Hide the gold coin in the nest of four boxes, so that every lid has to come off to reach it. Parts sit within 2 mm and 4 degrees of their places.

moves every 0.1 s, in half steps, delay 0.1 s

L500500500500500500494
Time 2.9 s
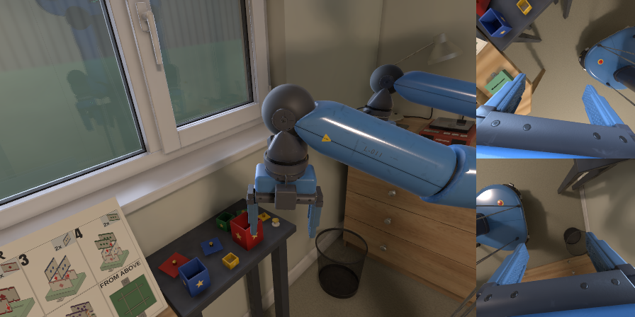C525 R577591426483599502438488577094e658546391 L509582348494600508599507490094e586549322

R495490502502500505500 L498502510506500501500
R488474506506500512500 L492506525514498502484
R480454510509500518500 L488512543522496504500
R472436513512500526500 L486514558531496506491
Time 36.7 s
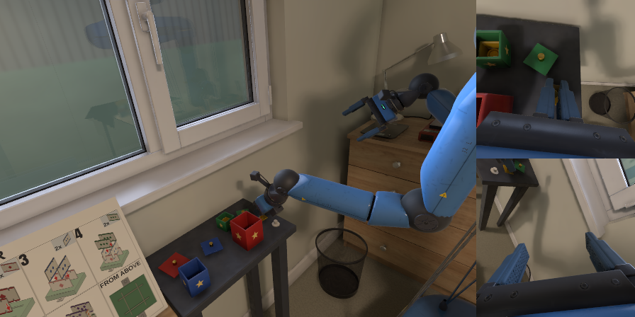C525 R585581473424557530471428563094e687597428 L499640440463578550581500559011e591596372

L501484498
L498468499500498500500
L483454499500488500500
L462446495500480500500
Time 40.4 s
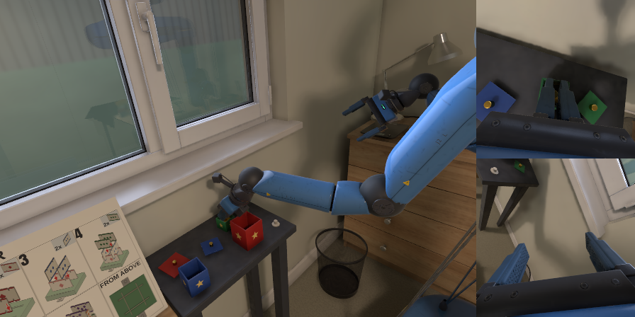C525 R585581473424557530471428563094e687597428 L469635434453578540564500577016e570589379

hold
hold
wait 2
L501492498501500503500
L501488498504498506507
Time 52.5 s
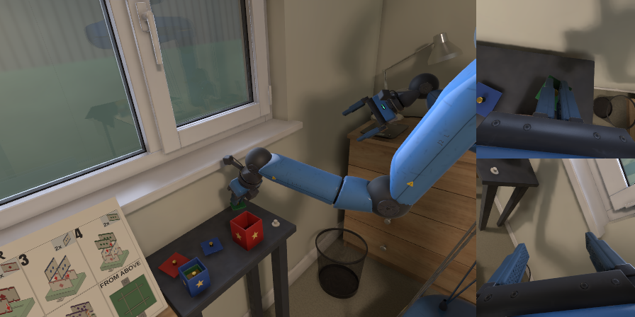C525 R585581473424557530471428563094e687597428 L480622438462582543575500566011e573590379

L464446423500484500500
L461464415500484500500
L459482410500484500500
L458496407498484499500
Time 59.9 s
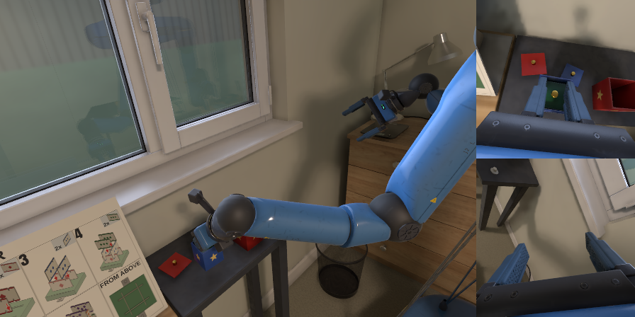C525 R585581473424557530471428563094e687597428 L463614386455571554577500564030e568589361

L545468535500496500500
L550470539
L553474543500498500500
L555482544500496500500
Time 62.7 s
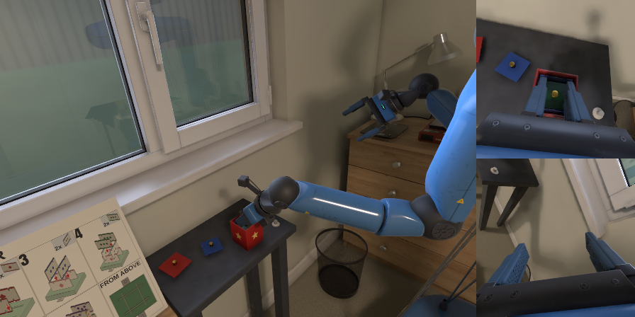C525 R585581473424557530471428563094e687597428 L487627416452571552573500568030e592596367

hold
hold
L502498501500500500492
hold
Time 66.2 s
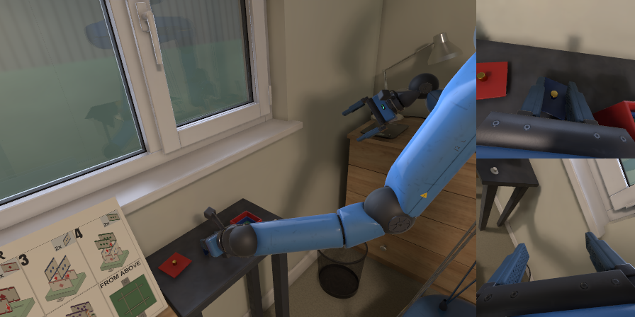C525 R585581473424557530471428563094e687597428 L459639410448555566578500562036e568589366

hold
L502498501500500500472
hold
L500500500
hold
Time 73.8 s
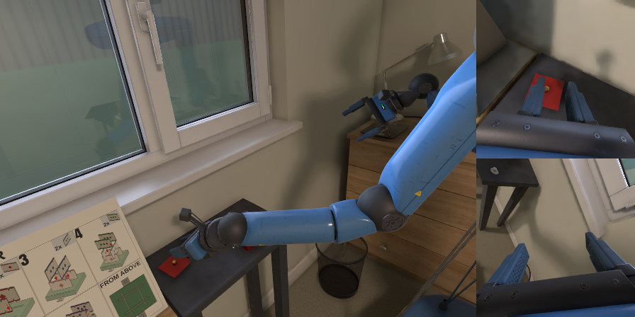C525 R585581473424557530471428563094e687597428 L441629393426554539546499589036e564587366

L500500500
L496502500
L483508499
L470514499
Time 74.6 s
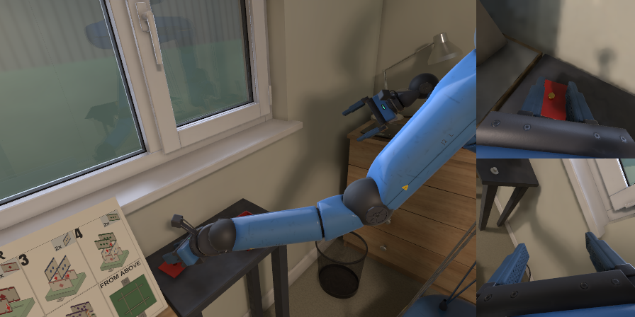C525 R585581473424557530471428563094e687597428 L434635393425555538545500589036e555582367

L503520499
hold
hold
L500498500500500500472
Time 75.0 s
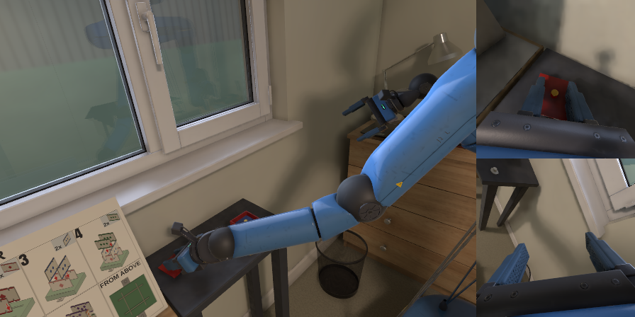C525 R585581473424557530471428563094e687597428 L434639393425555538545500589036e553580367

hold
hold
hold
hold
hold
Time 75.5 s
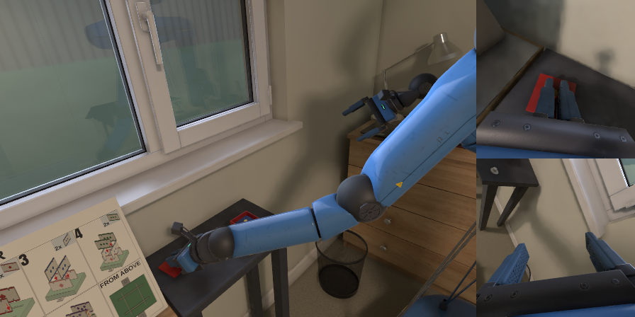C525 R585581473424557530471428563094e687597428 L434639393425555538545500589011e553580367

hold
L500500500500500500497
L500500500500500500497
L500500500500500500497
L500500500500500500497
L500500500500500500497
L500500500500500500504
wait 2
L500492500
L504482500500502500500
L528464507500506500500
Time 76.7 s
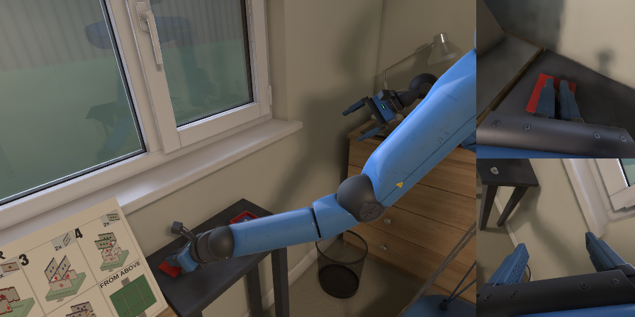C525 R585581473424557530471428563094e687597428 L434638393426555538545500589011e553580367

L554450512500508500500
L573438519501510503500
L583434522502512501500
L590440525500514500500
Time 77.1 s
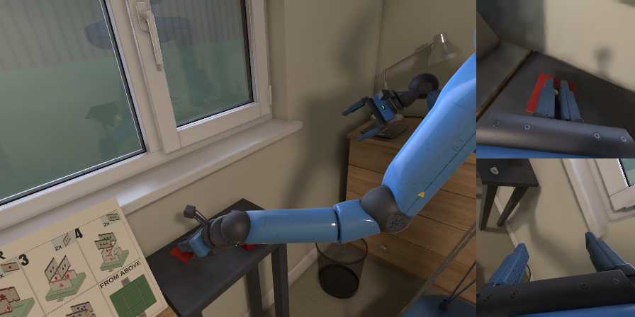C525 R585581473424557530471428563094e687597428 L446627396428555543551500586011e566588366

L592450526500516500500
L596460526500516500500
L597470524502514501500
L585482522502512501500
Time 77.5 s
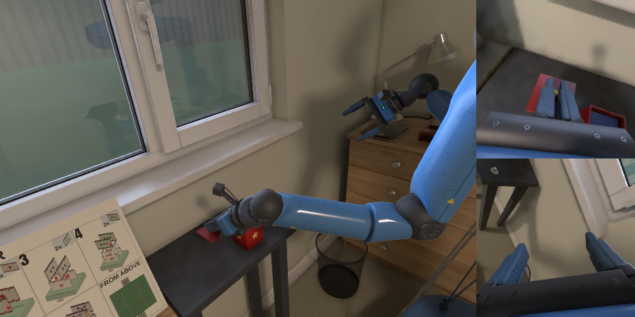C525 R585581473424557530471428563094e687597428 L467616401433555550560500580011e583594366

L565492517500510500500
L537498511
hold
hold
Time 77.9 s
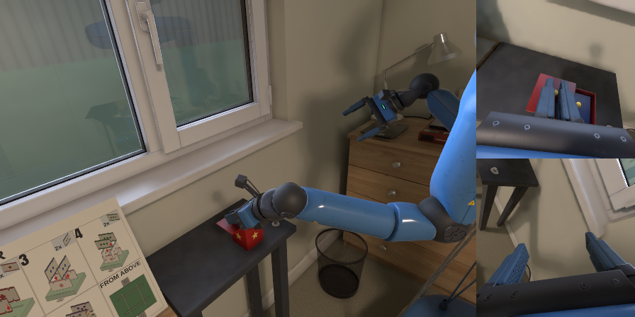C525 R585581473424557530471428563094e687597428 L479615405435555553564501577011e595597365

hold
hold
hold
L519502520500500496500
L536504541500500491500
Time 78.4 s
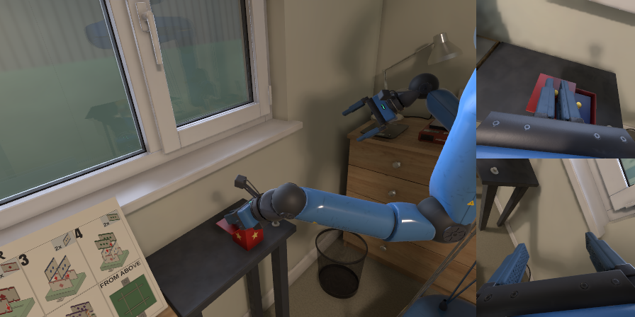C525 R585581473424557530471428563094e687597428 L478615405435555553564500577011e595597365

L541508548501500489500
L538514542500500491500
L523518526
L507518508501500498500
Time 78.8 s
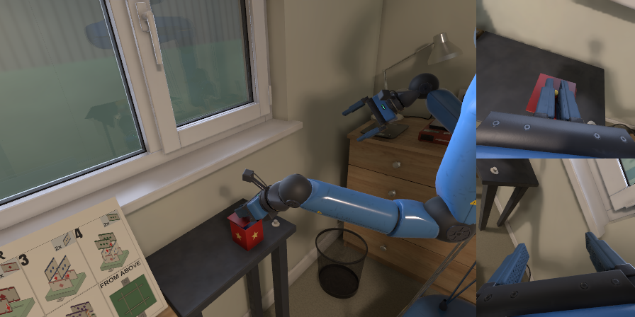C525 R585581473424557530471428563094e687597428 L486617414439559553563496577011e599597365

L496512498
L494506499
L497504501500500504500
L503504499500500509500
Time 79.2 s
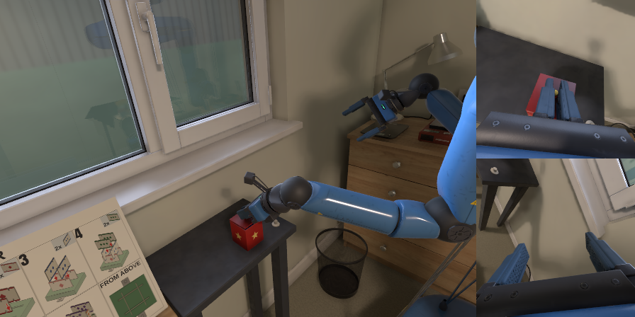C525 R585581473424557530471428563094e687597428 L487620415440559553563495577011e599597365

L504506500499500511500
L504506500500500509500
L503504499
hold
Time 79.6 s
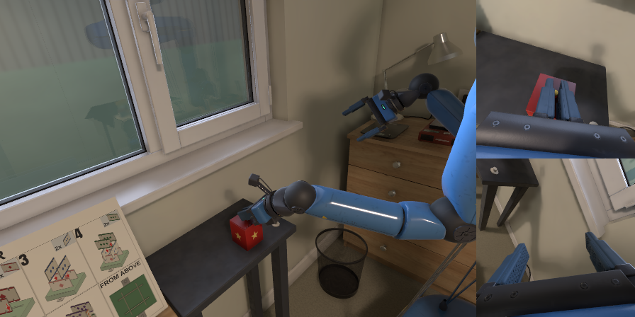C525 R585581473424557530471428563094e687597428 L487621415436555553564500577011e602597365

L500502500500500500500
hold
L500502500500500500511
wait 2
L500500500
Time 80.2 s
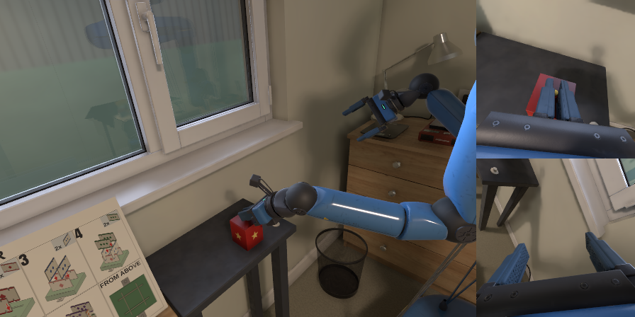C525 R585581473424557530471428563094e687597428 L487621415435555553564500577016e602597365

L500496500
L500482500
L504468497
L525462490
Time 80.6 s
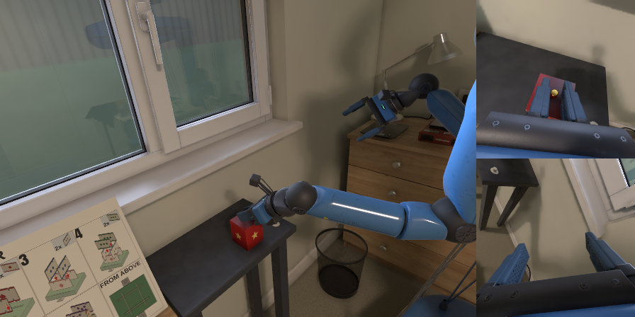C525 R585581473424557530471428563094e687597428 L487620415436555553564500577022e602597365

L544464481500500500538
L551476478
L545490479
L526498488
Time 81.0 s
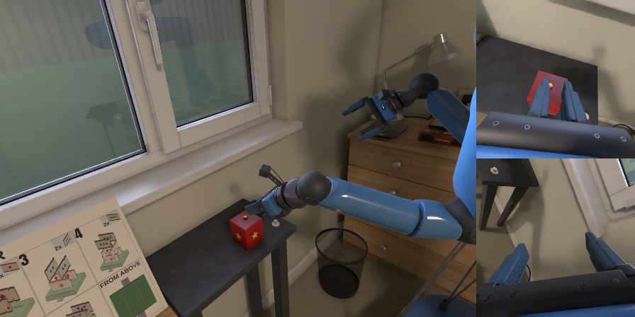C525 R585581473424557530471428563094e687597428 L495613412436555553564500577028e610597363

L508500497
hold
hold
hold
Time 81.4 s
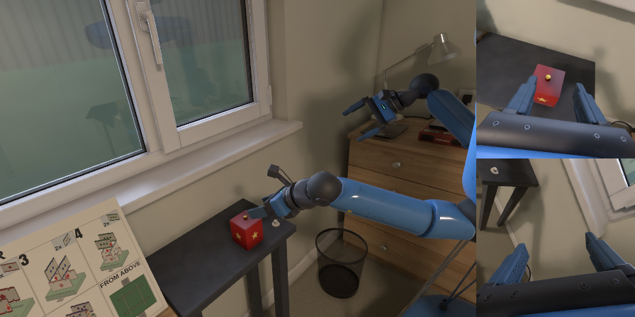C525 R585581473424557530471428563094e687597428 L499613410435555553564500577060e613597362

hold
hold
hold
hold
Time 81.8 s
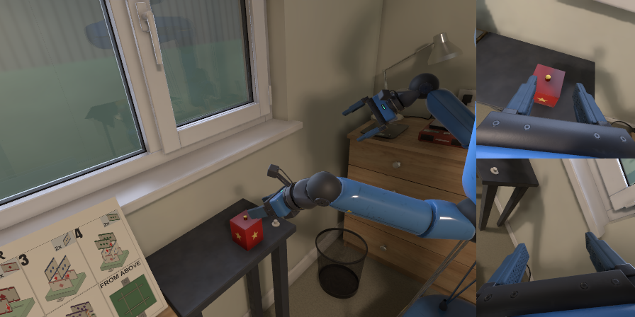C525 R585581473424557530471428563094e687597428 L499612410436555553564500577060e613597362

hold
hold
hold
hold
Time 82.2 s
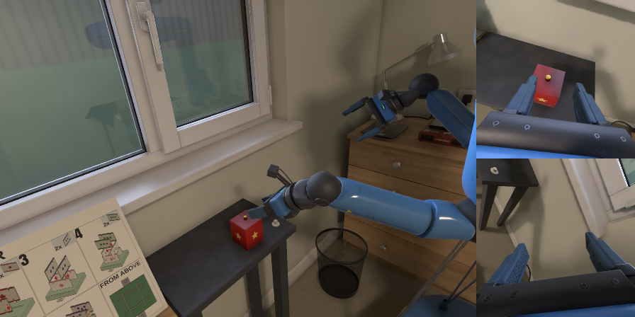C525 R585581473424557530471428563094e687597428 L499613410436555553564500577060e613597362

hold
hold
hold
hold
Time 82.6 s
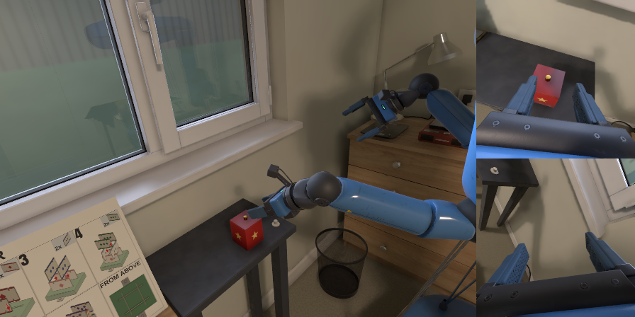C525 R585581473424557530471428563094e687597428 L499613410436555553564500577060e613597362

done
